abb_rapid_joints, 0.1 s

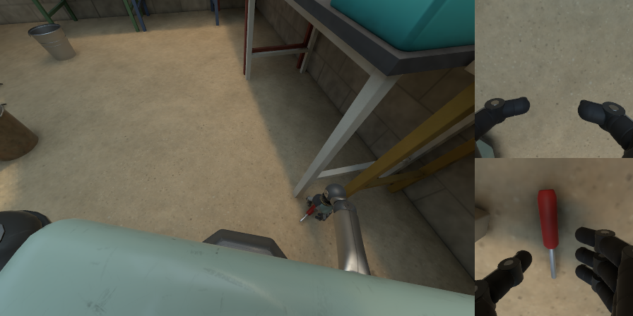R joints 3 8 9 73 -21 -74 142, 463 -334 81, 4 -3 -100, -65 -76 0, 46, tips 0 -33 145, 23 31 146, 0 31 146, -23 31 146. L joints 66 127 -99 104 -62 -3 -76, 71 710 391, -11 15 -98, 80 60 0, 45, tips 0 33 129, 23 -103 129, 0 -31 131, -23 -102 130. Torso joints 252. Base. Head 10 56. Camera 121 14 966, 55 10 -83, 17 -98 0
T_ROB_R: MoveAbsJ [2.9,7.8,8.8,72.9,-21.4,-73.6,142.4], vmax, fine, tool0;
T_ROB_R: g_MoveTo 45.8;
T_ROB_R: Set_thumb [0.0,-32.8,144.8];
T_ROB_R: Set_index [23.0,30.7,146.5];
T_ROB_R: Set_middle [0.0,30.7,146.5];
T_ROB_R: Set_ring [-23.0,30.7,146.5];
T_ROB_L: MoveAbsJ [66.5,127.3,-99.3,104.1,-61.7,-3.3,-75.9], vmax, fine, tool0;
T_ROB_L: g_MoveTo 45.5;
T_ROB_L: Set_thumb [0.0,32.5,129.2];
T_ROB_L: Set_index [23.0,-102.8,129.1];
T_ROB_L: Set_middle [0.0,-30.6,130.6];
T_ROB_L: Set_ring [-23.0,-102.1,129.5];
Set_torso [251.8];
Set_base [0.0,0.0,0.0];
Set_head [9.9,56.0];

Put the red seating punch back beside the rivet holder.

T_ROB_R: MoveAbsJ [5.7,9.3,6.8,66.4,-21.1,-69.5,143.4], vmax, fine, tool0;
T_ROB_R: g_MoveTo 46.0;
T_ROB_R: Set_thumb [0.0,-33.1,145.2];
T_ROB_R: Set_index [23.0,31.0,146.5];
T_ROB_R: Set_middle [0.0,31.0,146.5];
T_ROB_R: Set_ring [-23.0,31.0,146.5];
T_ROB_L: g_MoveTo 45.3;
T_ROB_L: Set_thumb [0.0,32.5,129.4];
T_ROB_L: Set_index [23.0,-103.0,129.0];
T_ROB_L: Set_middle [0.0,-31.3,131.3];
T_ROB_L: Set_ring [-23.0,-102.3,129.3];
Set_base [0.0,-0.1,0.0];
